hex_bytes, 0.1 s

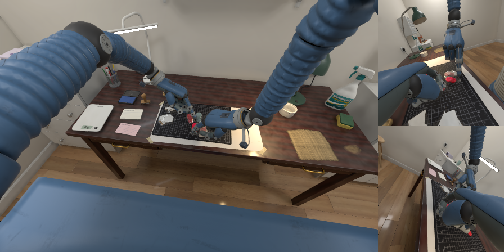R 124 669 490, -2 99 13, -83 -9 55, 0, tips 56 124 151, 50 176 194, 9 64 103, -19 60 95. L -58 661 650, 8 96 -28, -100 9 1, 0, tips 56 -124 152, 49 -169 198, 9 -65 103, -18 -60 95. Camera 703, 0 76 65, 100 0 0

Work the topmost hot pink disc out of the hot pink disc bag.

805804838800800800FFF8008008008008008008008008008008008007F17F1831800800800FFF800800800800800800800800800800800800
